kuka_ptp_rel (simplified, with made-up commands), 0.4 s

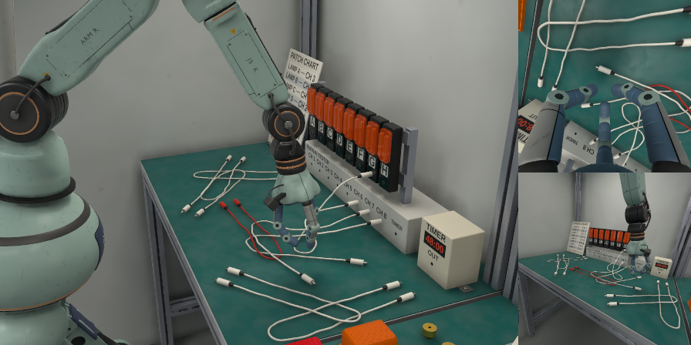R joints 21 36 108 -11 19 -106, 458 -213 92, 12 -16 -98, -8 98 -17, 24, tips 0 -20 147, 17 10 147, -17 10 147. Torso joints 280. Base. Camera 23 -1136 681, 32 86 -40, 94 -35 -2

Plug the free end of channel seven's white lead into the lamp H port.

PTP_REL {A1 0.03, A2 4.92, A3 -3.38, A4 -2.52, A5 1.95, A6 -4.35}
GRIP(24.0)
